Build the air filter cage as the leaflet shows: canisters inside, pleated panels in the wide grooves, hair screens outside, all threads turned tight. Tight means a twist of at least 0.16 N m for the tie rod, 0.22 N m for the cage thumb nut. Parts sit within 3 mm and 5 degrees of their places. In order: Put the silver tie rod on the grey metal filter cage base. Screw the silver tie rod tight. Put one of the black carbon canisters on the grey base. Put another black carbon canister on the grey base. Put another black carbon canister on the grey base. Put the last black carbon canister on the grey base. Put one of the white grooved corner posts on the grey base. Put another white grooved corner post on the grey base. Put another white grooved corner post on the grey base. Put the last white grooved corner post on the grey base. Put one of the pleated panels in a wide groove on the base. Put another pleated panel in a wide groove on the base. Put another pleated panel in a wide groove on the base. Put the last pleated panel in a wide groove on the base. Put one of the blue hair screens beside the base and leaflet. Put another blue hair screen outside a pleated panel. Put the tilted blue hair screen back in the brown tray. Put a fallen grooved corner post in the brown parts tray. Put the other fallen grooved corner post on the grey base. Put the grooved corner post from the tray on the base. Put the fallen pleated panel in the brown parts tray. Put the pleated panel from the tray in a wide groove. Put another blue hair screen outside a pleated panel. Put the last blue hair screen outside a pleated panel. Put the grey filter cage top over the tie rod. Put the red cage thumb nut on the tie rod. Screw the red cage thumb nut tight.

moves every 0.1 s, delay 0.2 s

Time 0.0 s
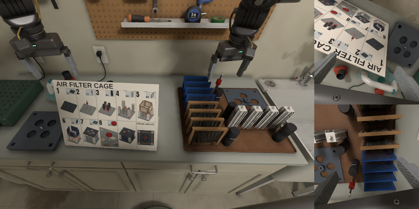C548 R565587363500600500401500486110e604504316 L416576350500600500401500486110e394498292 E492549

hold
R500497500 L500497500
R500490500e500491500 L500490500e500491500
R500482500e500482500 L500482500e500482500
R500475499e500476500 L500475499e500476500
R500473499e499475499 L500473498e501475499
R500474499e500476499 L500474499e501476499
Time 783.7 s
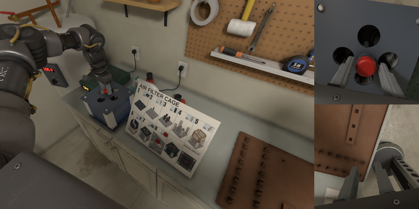C546 R620600255500600500491500400030e651521204 L432631402500600500413500548048e408545349 E525546

L500500500500456500500
L500500500500478500500e500500500
hold
L500499500500500500475
hold
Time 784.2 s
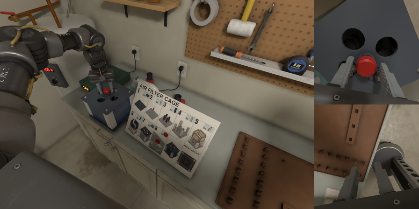C546 R620600255500600500491500400030e651521204 L432631402500600500402500479048e408545349 E525546

L500500500
L500501500
hold
hold
L499501500500523500500
L499501500500546500500
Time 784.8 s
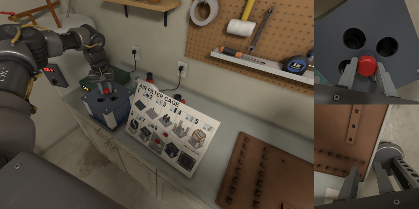C546 R620600255500600500491500400030e651521204 L432631402500600500402500479033e408545349 E525546

L499501499500558500500
L499501499500559500500e503489500
L499501500500559500500
L499501500500556500500
L498501500500544500500
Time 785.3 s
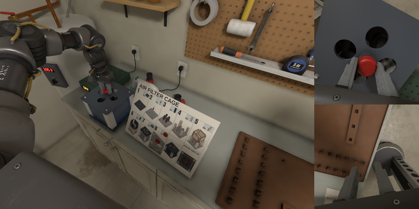C546 R620600255500600500491500400030e651521204 L432631402500600500418500558033e409541349 E525546

L498501500500530500500e499502500
L498501500500521500500
L498500500500519500500
L498500500500519500500
L498501500500522500500
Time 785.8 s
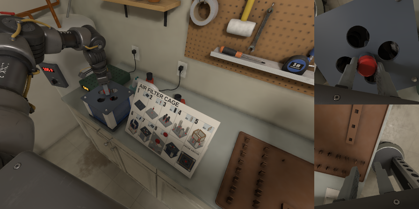C546 R620600255500600500491500400030e651521204 L432631402500600500468500595033e409540349 E525546

L498500500500534500500e500500500
L498500500500548501500e501504501
L498500501500556501500
L498500501500558500500e500500500
L498500501500559500500
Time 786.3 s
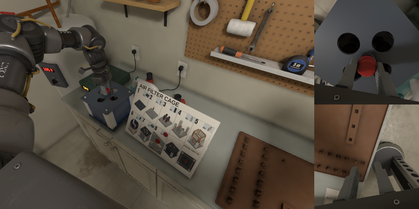C546 R620600255500600500491500400030e651521204 L432631401500600500529500596033e409540349 E525546

L498500501500558500500e500500500
L498500501500559500500
L498500502500559500500e500501500
L498500502500559500500
L499500502501559500500e500500500
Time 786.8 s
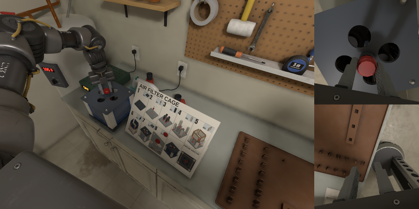C546 R620600255500600500491500400030e651521204 L432631401500600500597500524033e409540349 E525546

L499500502501559500500e499502500
L499500502501558500500
L499500502501558500500e499502500
L500500502501559500500
L500500501500559500500e500500500
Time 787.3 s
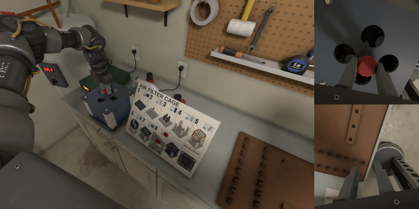C546 R620600255500600500491500400030e651521204 L432631401500600500570500429033e409540349 E525546

L500500501500555500500
L500500501500536500500
L500500501501515500500
hold
hold
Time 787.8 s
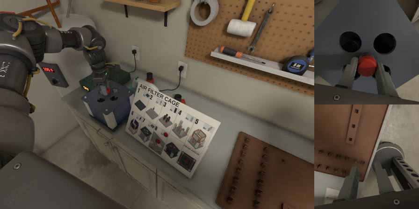C546 R620600255500600500491500400030e651521204 L432632402500600500495500400033e409539349 E525546

hold
hold
L500500501501500500515
hold
hold
hold
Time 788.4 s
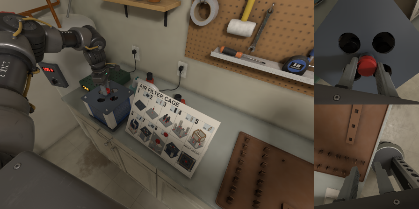C546 R620600255500600500491500400030e651521204 L432632402500600500494500400045e410539349 E525546

L500500499500487500500
L500500499500465500500
L500500500500449500500
L499500500500443500500
L499500500500441500500
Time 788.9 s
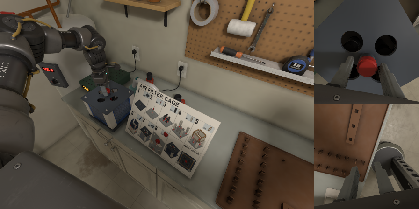C546 R620600255500600500491500400030e651521204 L432632402500600500525500403048e409541349 E525546

L500501499500441500500
L500500500500442500500e499505500
L500500500500442500500e500501500
L500500500500442500500e503499501
L500500500500441500500
